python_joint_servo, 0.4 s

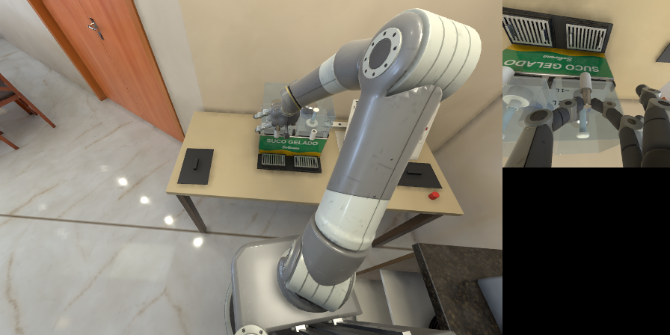R joints 35 29 31 114 -45 18 -59, 673 -77 267, 48 -1 -88, 15 99 7, 8, tips 0 -15 174, 30 95 176, 0 16 177, -30 104 173. Torso joints 823. Base. Camera 9 146 921, 56 -8 -82, -15 -99 0
arm.servo_j([0.605, 0.500, 0.540, 1.991, -0.779, 0.310, -1.030])
arm.gripper.move(0.008)
arm.move_thumb(0.000, -0.015, 0.174)
arm.move_index(0.030, 0.095, 0.176)
arm.move_middle(0.000, 0.016, 0.177)
arm.move_ring(-0.030, 0.104, 0.173)
torso.move(0.823)
base.move(0.000, 0.000, 0.000)

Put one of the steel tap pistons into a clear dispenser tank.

arm.servo_j([0.545, 0.533, 0.469, 1.993, -0.807, 0.263, -0.972])
arm.gripper.move(0.000)
arm.move_thumb(0.000, 0.014, 0.158)
arm.move_index(0.030, 0.096, 0.176)
arm.move_middle(0.000, -0.029, 0.149)
arm.move_ring(-0.030, 0.109, 0.170)
